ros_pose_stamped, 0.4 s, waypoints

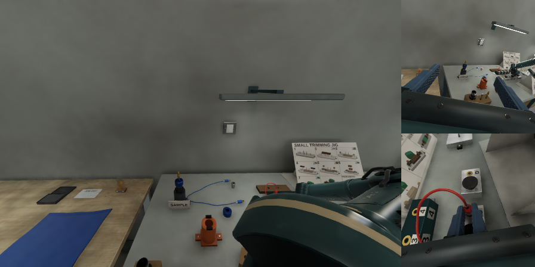R -67 -799 62, -50 -58 -64, -75 66 0, 15. L 383 111 399, 28 -96 -7, -96 -28 -3, 110. Base. Head -51 18. Camera 88 -72 593, 60 -74 -32, -78 -63 0
right_pose: {position: {x: -0.0668, y: -0.7994, z: 0.0617}, orientation: {x: 0.374, y: -0.824, z: 0.177, w: 0.386}}
right_gripper: {position: 0.0147}
left_pose: {position: {x: 0.3827, y: 0.1114, z: 0.3994}, orientation: {x: 0.578, y: -0.448, z: 0.551, w: 0.402}}
left_gripper: {position: 0.1100}
base: {forward: 0.0000, left: 0.0000, turn_left: 0.000}
head: {pan: -0.888, tilt: 0.321}

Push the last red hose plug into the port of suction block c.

right_pose: {position: {x: -0.0668, y: -0.7993, z: 0.0500}, orientation: {x: 0.375, y: -0.826, z: 0.178, w: 0.382}}
right_gripper: {position: 0.0002}
left_pose: {position: {x: 0.3827, y: 0.1109, z: 0.3987}, orientation: {x: 0.578, y: -0.448, z: 0.551, w: 0.402}}
base: {forward: -0.0002, left: 0.0001, turn_left: 0.000}
